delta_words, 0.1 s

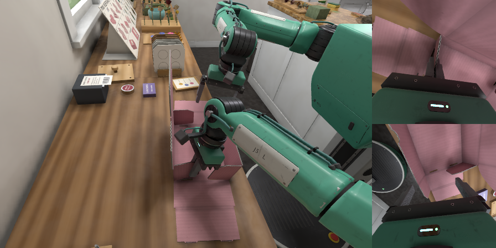R 120 400 562, -18 98 1, -98 -18 4, 110. L 44 481 335, -28 96 -10, -28 2 96, 2. Base. Camera 1310, 3 67 74, 100 -5 0

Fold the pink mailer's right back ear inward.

R right 27 down 7 near 2 cw 1 tipleft 5 open 1 L down 12 cw 1 tipright 2 close 2 B500500500
